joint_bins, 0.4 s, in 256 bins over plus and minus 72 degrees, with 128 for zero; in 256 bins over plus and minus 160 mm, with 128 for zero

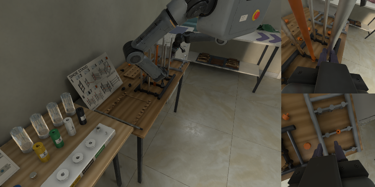R joints 23 14 -25 64 -21 -59 18, 597 -216 137, 36 -5 -93, 39 -90 19, 40. L joints 34 40 -110 93 34 -13 49, 378 62 149, 61 -61 -50, -71 -71 0, 15. Torso joints 623. Base. Camera -514 846 862, 66 -42 -62, -54 -84 0

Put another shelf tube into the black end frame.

128 128 128 128 128 128 128 108 127 128 128 127 129 129 128 80 128 128 128 128
